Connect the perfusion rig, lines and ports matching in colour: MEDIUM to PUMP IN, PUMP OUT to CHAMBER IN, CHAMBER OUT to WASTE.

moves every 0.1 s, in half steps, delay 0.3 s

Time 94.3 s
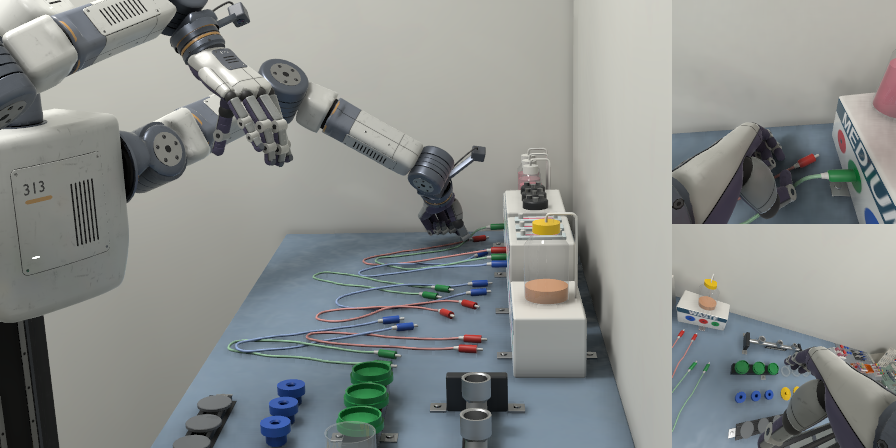C515 R466572610500600500578500437096t515488623i521606624m504606625r487607622l472604602e397541561 L554657792541590510525500403006t517468606i518438608m506457574r490460566l479461559e467576764

hold
Lt500496500i501505500
Lt499496500
Lt499496500
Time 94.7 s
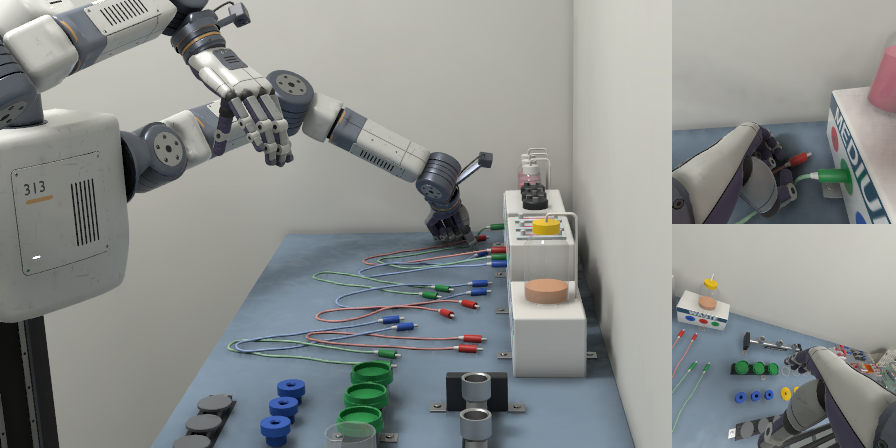C515 R466572609500600500578500437096t515488623i521606624m504606625r487607622l472604602e397541561 L556659792541590511526500403005t518468606i518438608m506457574r490460566l479461559e469580764

Li500505500
Lt499498500i500505500
Li500505500
Lt499503500i501505499
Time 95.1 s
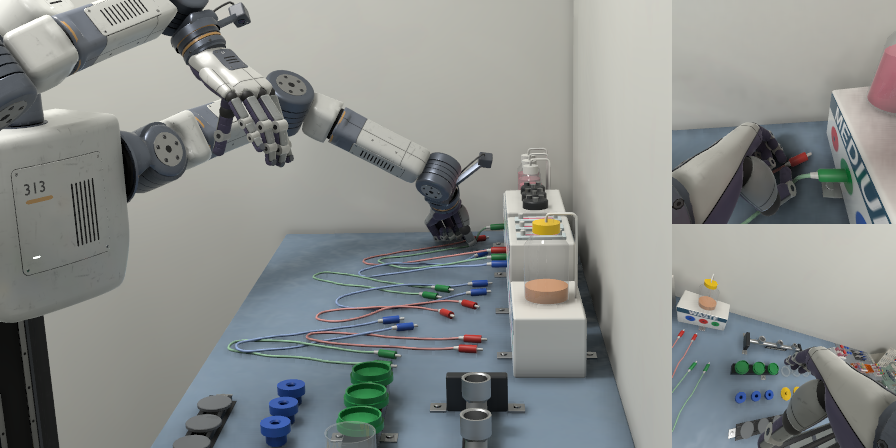C515 R467572609500600500578500437096t515488623i521606624m504606625r487607622l472604602e397541561 L556660792541590511526500403000t518464606i519443608m506457574r490460566l479461559e469580764

Lt499500499i500502499
Lt500496498i501504497m500500498r500499498l500499499
Lt500492497i501505497m500500497r500500497l500500497
Lt500494497m500500497l501500497
